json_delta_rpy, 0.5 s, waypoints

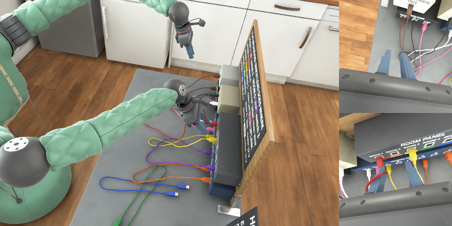R 1016 41 151, 66 7 -75, 5 -100 -4, 44. L 887 416 213, 39 2 -92, 6 -100 0, 22. Camera 961 -643 902, -9 68 -72, 97 22 8

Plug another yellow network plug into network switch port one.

{"right": {"position": {"x": -1.8, "y": 4.1, "z": 4.8}, "rotation": {"roll": -0.7, "pitch": -0.3, "yaw": -0.9}, "grip": 0.53}, "left": {"position": {"x": 0.1, "y": -2.1, "z": 1.0}, "rotation": {"roll": 0.0, "pitch": -0.1, "yaw": 0.0}}}
